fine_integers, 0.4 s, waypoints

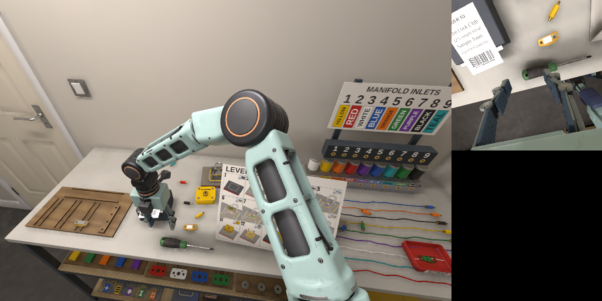R 368 421 118, -1 -1 -100, 0 -100 1, 68. Base. Camera 5 146 773, 77 10 -63, 13 -99 0
36836,42121,11829,31326,-38,-94,6761,0,0,0

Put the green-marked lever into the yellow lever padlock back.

37515,50635,11940,31423,100,24,6761,-1,148,0
